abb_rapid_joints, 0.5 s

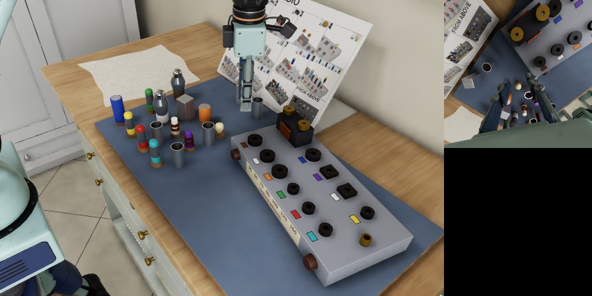R joints -21 36 -28 88 19 61 22, 572 19 142, 0 0 -100, -55 -84 -1, 41. Torso joints 417. Base. Camera 117 -523 600, 44 61 -66, 81 -59 0
MoveAbsJ [-21.5,35.8,-28.4,88.3,19.0,60.5,21.5], vmax, fine, tool0;
g_MoveTo 40.9;
Set_torso [416.6];
Set_base [0.0,0.0,0.0];

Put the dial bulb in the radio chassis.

MoveAbsJ [-22.9,31.9,-23.5,94.8,14.4,56.3,6.7], vmax, fine, tool0;
